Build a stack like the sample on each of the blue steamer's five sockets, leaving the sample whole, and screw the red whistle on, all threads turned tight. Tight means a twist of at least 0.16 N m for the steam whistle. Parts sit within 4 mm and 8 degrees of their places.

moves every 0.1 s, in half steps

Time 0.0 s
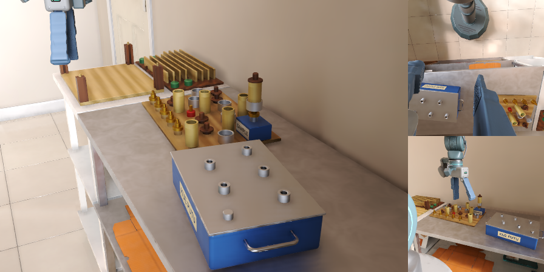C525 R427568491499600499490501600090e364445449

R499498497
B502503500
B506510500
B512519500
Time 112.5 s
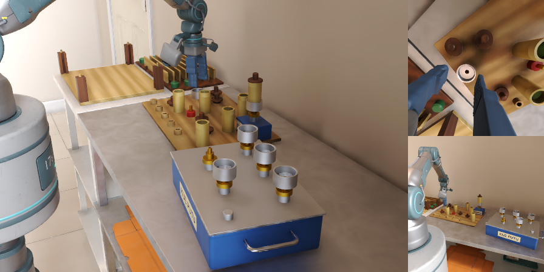C525 R491629623500600500451500413056e432516564

hold
hold
hold
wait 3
R498508499
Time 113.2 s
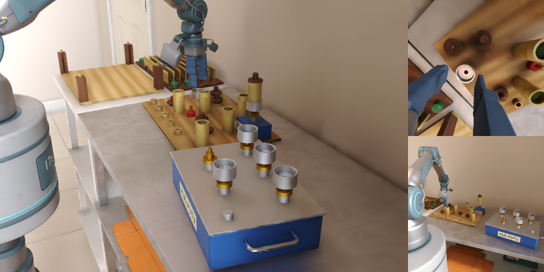C525 R491629623500600500451500413056e432516564

R498522499
R498536499
R499540497
R500530500
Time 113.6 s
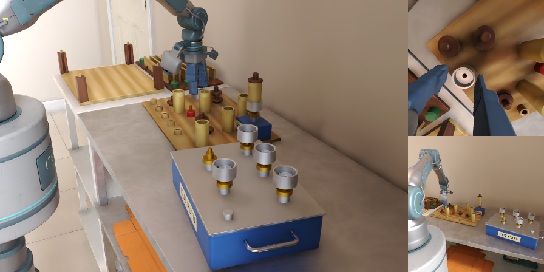C525 R491637623500600500451500413056e434520566

R502514501
R499504502
hold
hold
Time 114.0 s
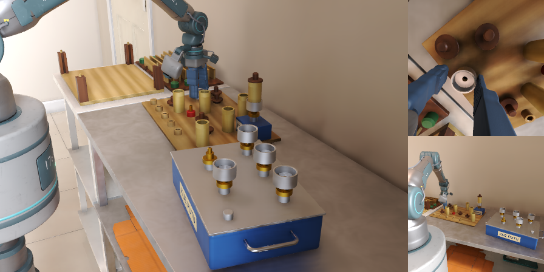C525 R491639623500600500451500413056e434522566

R499496497
R499496497500500500460
R499496497500500500460
R499496497500500500460
hold
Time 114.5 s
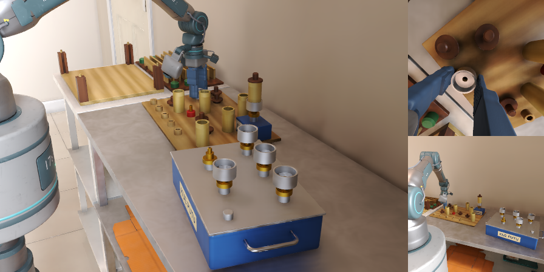C525 R491639623500600500451500413045e434522566

R497498497501500498490
R496498498501500498490
R496494498500500500490
R498480499
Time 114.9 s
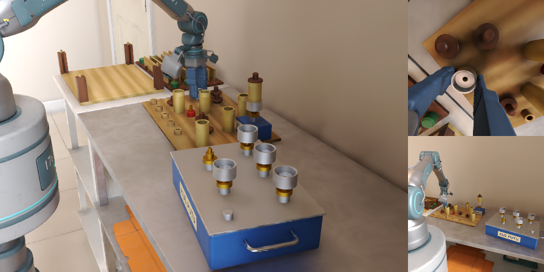C525 R491639623500600500451500413045e434522566

R500458496
R498426484
R498406469
R499406436500508500500
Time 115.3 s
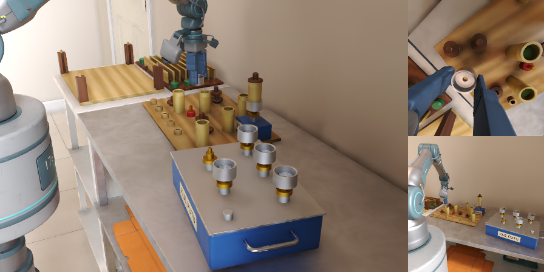C525 R491623619501600500451501413045e432512562

R500424404499514502500
R502446383499520502500
R502464373499524502500
R503476371500526500500
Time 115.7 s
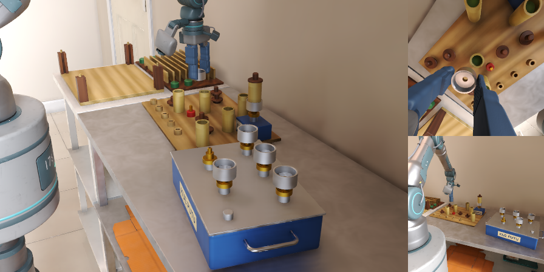C525 R492613594500600501437501422045e429495548

R502482368498528499500
R502484368497528501500
R502484368497528501500
R502484368497526501500
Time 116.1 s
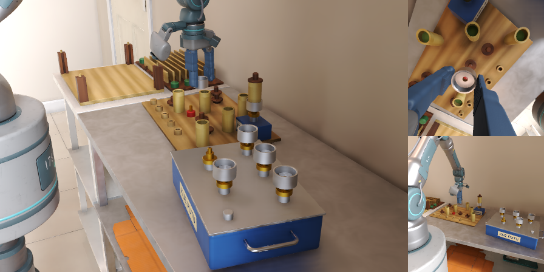C525 R493610566500600500423501437045e428484533

R502486368498526499500
R502486368498528499500
R502484368499528502500
R502484368499526502500
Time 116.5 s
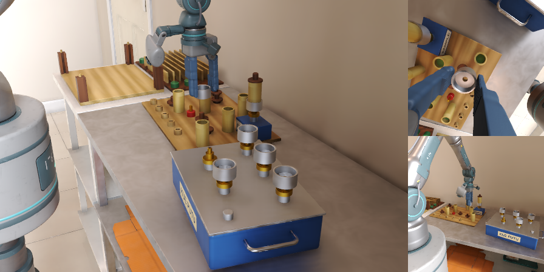C525 R494607538500600501411500454045e426478518

R502484368498526499500
R502484368498528499500
R502484368497528501500
R504486369497526501500
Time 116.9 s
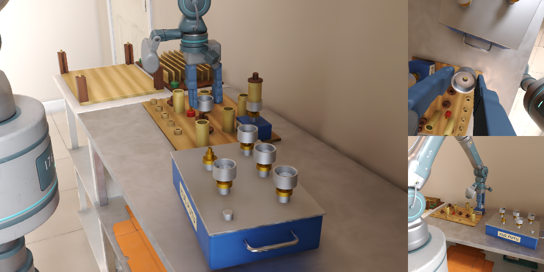C525 R494604510500600501404500473045e424475505

R504486369498526499500
R502484368498526499500
R501484372497526501500
R501490385497524501500
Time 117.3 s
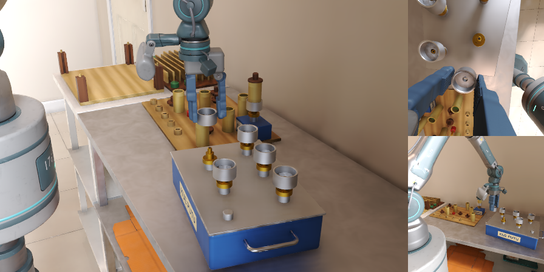C525 R495601482500600501400500492045e423474492

R502498403498520499500
R502508434496512498500
R501512463
R499508487
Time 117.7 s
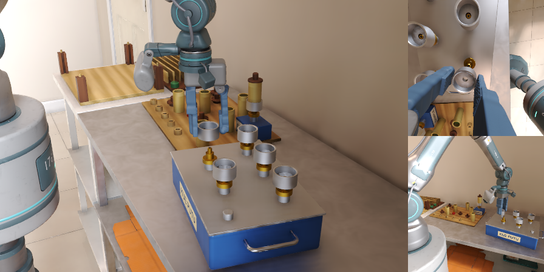C525 R496603469500600500400500499045e424476486

hold
R499498502500500500500
hold
hold
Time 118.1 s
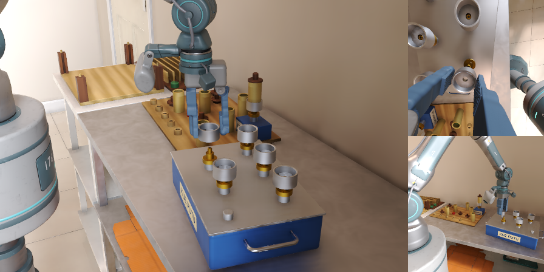C525 R496603469500600500400500499045e425476486

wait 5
R496498505
hold
hold
R499496502
hold
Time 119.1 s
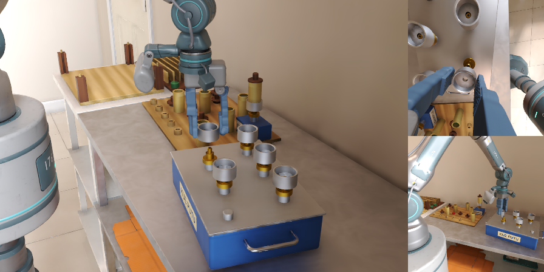C525 R496603470500600500400500499045e425476486

hold
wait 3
R498502488
R499506478
R499510476
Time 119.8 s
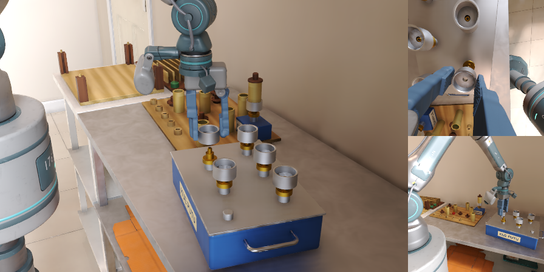C525 R496604467500600500400500499045e426477484

R499512482
R499516491
R498516499
R497514501
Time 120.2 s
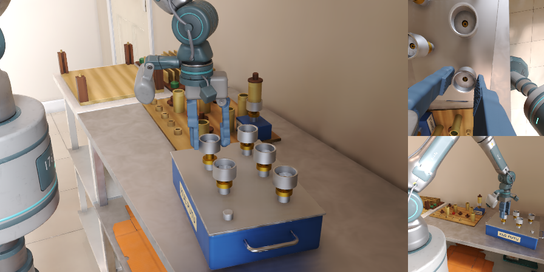C525 R496608465500600500400500499045e428479483

R497510501
R499506502
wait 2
R497498501
hold
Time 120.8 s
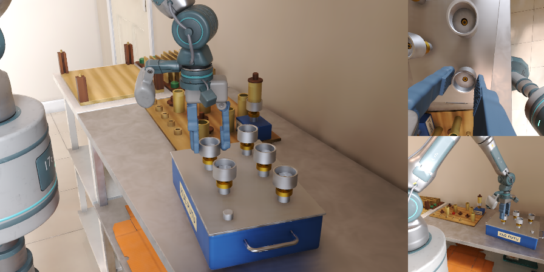C525 R496610465500600500400500499045e429479482

hold
hold
R497496501
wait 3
R499498502500500500511
hold
hold
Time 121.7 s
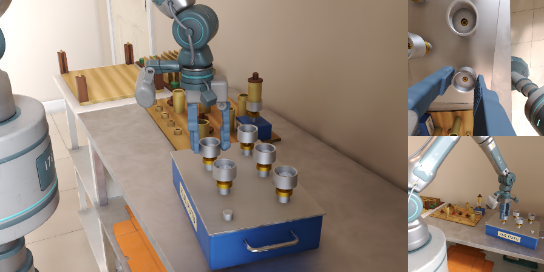C525 R496610464500600500400500499046e429479482

hold
hold
hold
R495496502
R494492504
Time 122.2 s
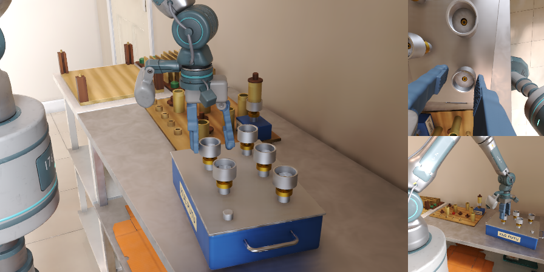C525 R496610465500600500400500499056e429479482

R494478504
R496462509
R495452533500502500500
R495454561500508500500
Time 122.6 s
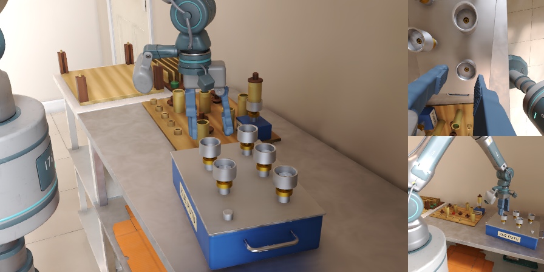C525 R495602469500600500400500500056e425476485

R496474596500516500500
R496496620500522500491
R495512628500526500500
R494516630502528501500
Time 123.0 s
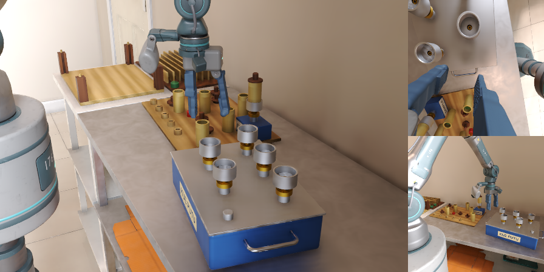C525 R495602494500600499402500518051e423473496

R496516631503528499500
R499516630503526499500
R503518630502526501500
R512518629504528502500
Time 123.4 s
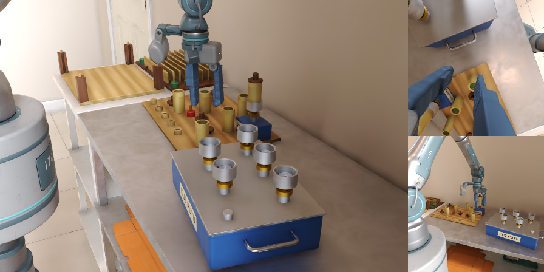C525 R495606523500600498407501538047e425476509

R524514628504528500500
R537512622503526499500
R552514616503526499500
R563518606503526499500
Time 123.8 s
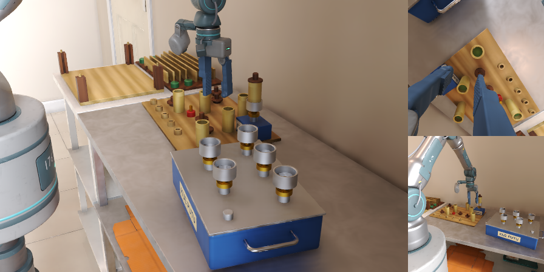C525 R503609546500600499416501554047e432484522

R558532584503520499500
R544546560503514499500
R523546532
R509536510
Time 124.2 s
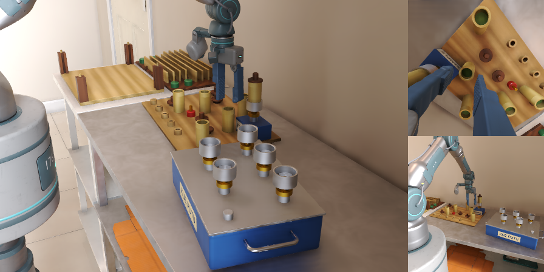C525 R512619560499600499422500563047e441496530

R503518499
hold
hold
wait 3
R498496495
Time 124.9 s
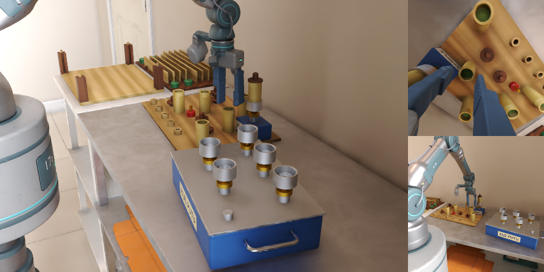C525 R513620560500600500422500563047e442498531

R499496493
hold
hold
hold
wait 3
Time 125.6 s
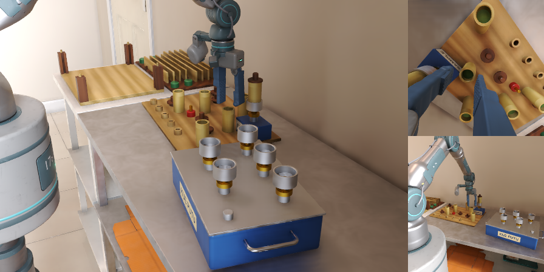C525 R513620560500600500422500563047e442497530

R496508498
R494520498
R497532497
R499534497
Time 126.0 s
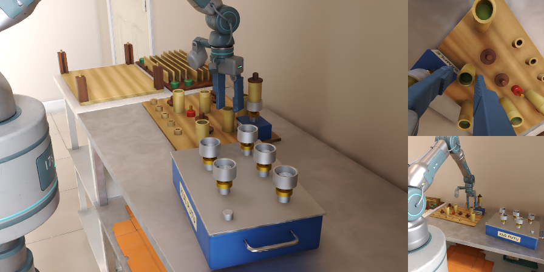C525 R512626560500600499422500563047e444500531

R502524496
R502512496
hold
R499498497
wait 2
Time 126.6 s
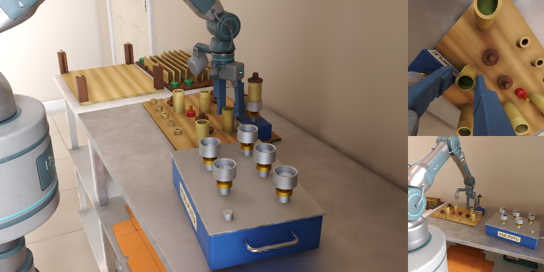C525 R513629559500600500422500563047e445502531

R499498497500502500460
R499498497500502500460
R499496497500500500460
R496496498
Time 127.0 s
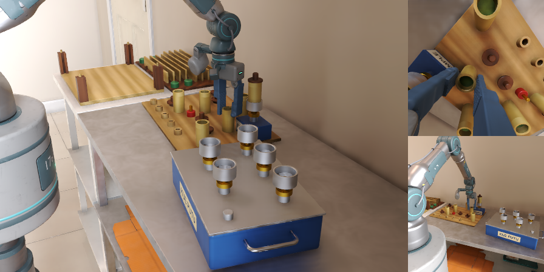C525 R513629559500600499423500563036e445502531

R496496498501500498490
R498496499501500498490
R499486497500500500490
R499470497
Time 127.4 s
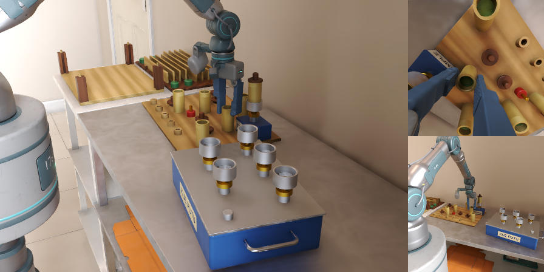C525 R513628559500600500423500563036e445501531

R499438497
R496402498
R497378492
R501370483
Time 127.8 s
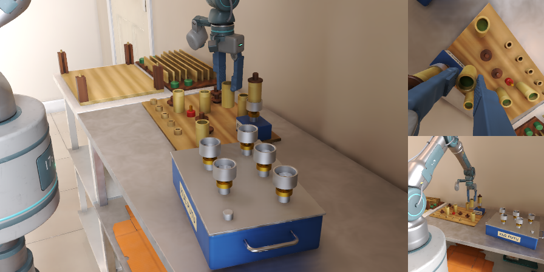C525 R513606558501600500423501563036e438492528

R505378459
R511392429
R516412402
R519430384
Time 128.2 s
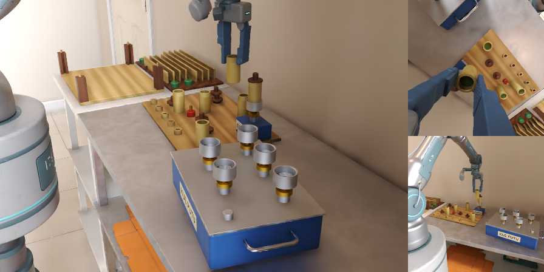C525 R516584542500600500423500563036e432482519

R519444375
R520452373
R520454372
R520456372
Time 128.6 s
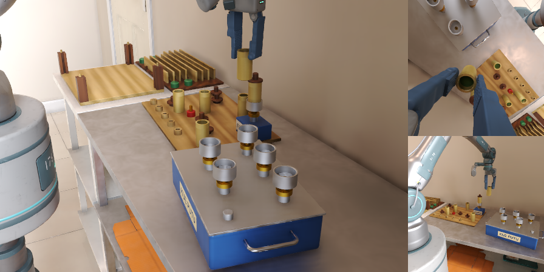C525 R521574515500600501423500563036e430479507

R520456372
R520456373
R520458373
R520460373
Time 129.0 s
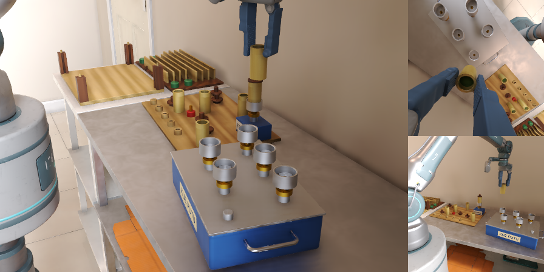C525 R526565487500600501423499563036e432480495

R520466372
R520474372
R520492372
R522512372
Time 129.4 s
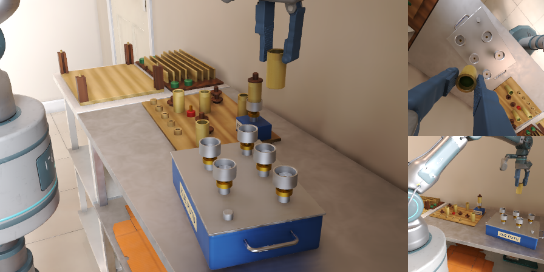C525 R531561459500600501423499563036e438487483

R519540384
R516574402
R509594432
R506598461
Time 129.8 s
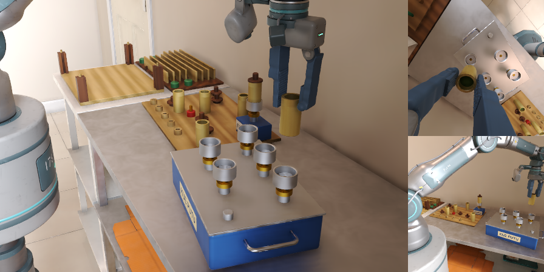C525 R534576440499600501423499563036e445499471

R502582486
R499558497
R497530503
R498510504
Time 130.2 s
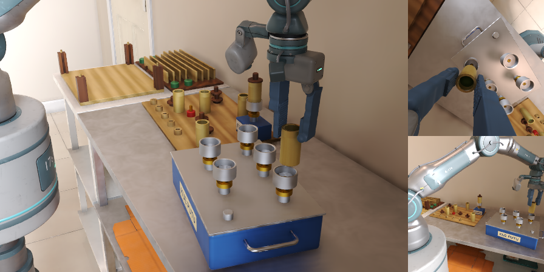C525 R535590438500600500423500563036e447502470

hold
hold
R497496503
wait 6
R496496505
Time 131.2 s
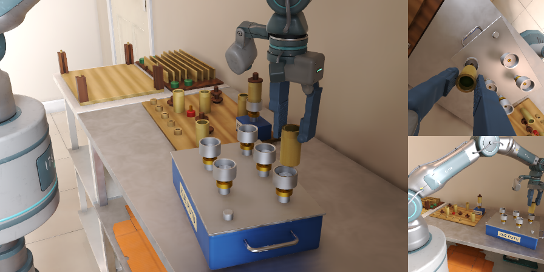C525 R535590438500600500423500563036e447503470

R495496507
hold
hold
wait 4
R492502492
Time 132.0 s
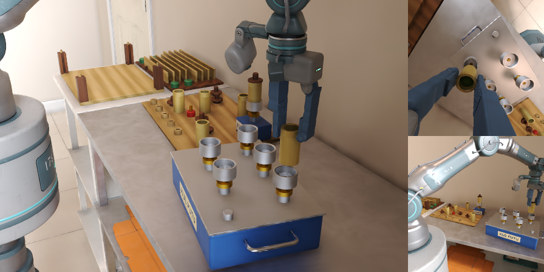C525 R535590439500600500423500563036e447502470

R487506486
R488512486
R492514492
R494516498
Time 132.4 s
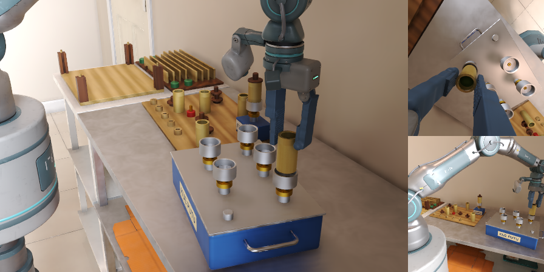C525 R533593436500600500423500563036e447502469

R496516500498500499500
R497514503
R498510504
hold
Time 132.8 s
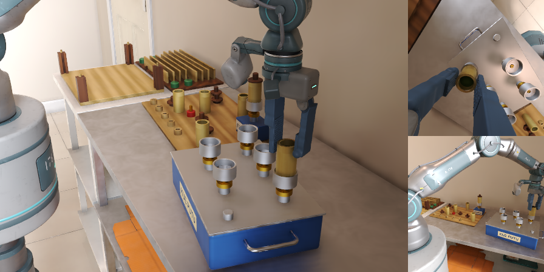C525 R533596436500600500423500563036e447503469

R497500501
hold
hold
R497500501500500500510
hold
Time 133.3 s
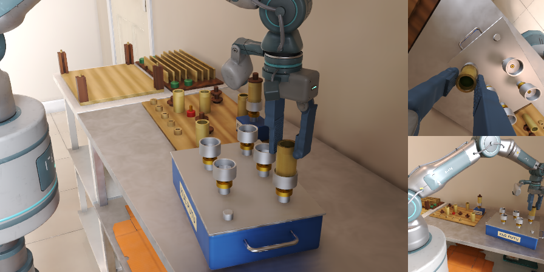C525 R533597436500600500423500563036e447503468

hold
hold
R497496503
hold
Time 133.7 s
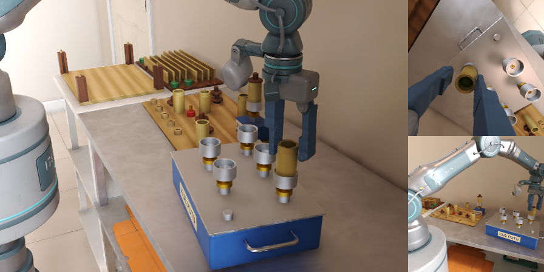C525 R533597436500600500423500563046e447503468

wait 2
R497494503
R494488504
R493472506
R495458511
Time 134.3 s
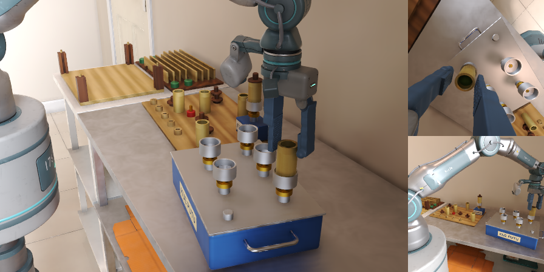C525 R532595436500600500423500563046e446502469

R497444538
R496442570
R494458606
R493482628500502500500
